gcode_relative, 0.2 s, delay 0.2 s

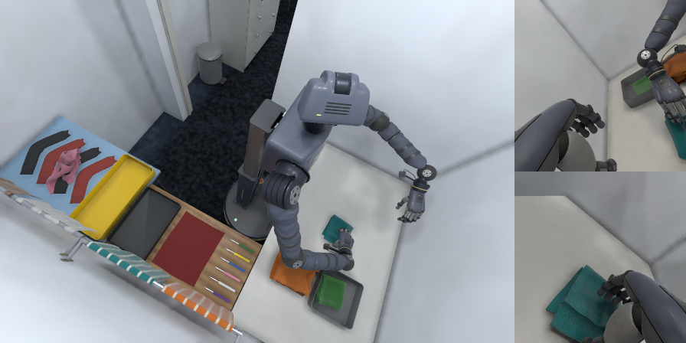R 485 -74 835, -1 18 -98, -3 98 18, 64, tips 15 7 125, 21 86 125, 4 86 125, -13 86 122, -28 89 109. L 622 118 1078, 9 -26 -96, -31 91 -28, 48, tips 15 -16 124, 21 -79 125, 4 -78 125, -13 -79 121, -28 -81 109. Base. Camera 48 -497 2085, -10 38 -92, 85 51 12

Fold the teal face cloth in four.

T1 G91 G1 X1.0 Y-0.4 Z-9.8 A0.6 B0.2 C0.0 S64.4
